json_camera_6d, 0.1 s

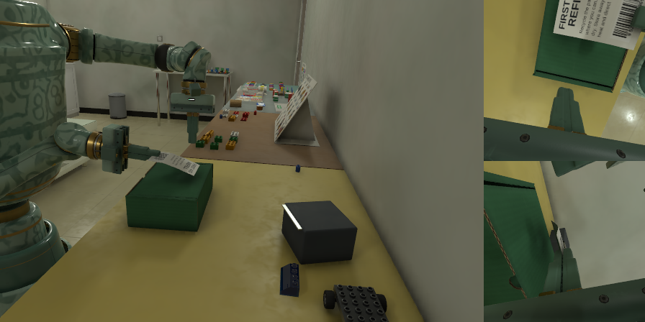R -212 -14 804, 99 16 -1, 15 -93 -32, 0. L -135 -61 905, -5 98 20, -100 -6 4, 0. Base. Camera 1176, 5 -94 -33
{"right": {"position": [-0.212, -0.014, 0.804], "rotation": [0.062, -0.319, 0.946, 0.151, -0.934, -0.325], "gripper": 0.000}, "left": {"position": [-0.135, -0.061, 0.905], "rotation": [-0.048, 0.202, -0.978, -0.997, -0.061, 0.037], "gripper": 0.000}, "base": [0.000, 0.000, 0.000]}

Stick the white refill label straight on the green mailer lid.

{"right": {"position": [-0.211, 0.002, 0.810], "rotation": [0.079, -0.317, 0.945, 0.152, -0.933, -0.326], "gripper": 0.000}, "left": {"position": [-0.132, -0.049, 0.886], "rotation": [-0.048, 0.203, -0.978, -0.997, -0.062, 0.036], "gripper": 0.000}, "base": [0.000, 0.000, 0.000]}
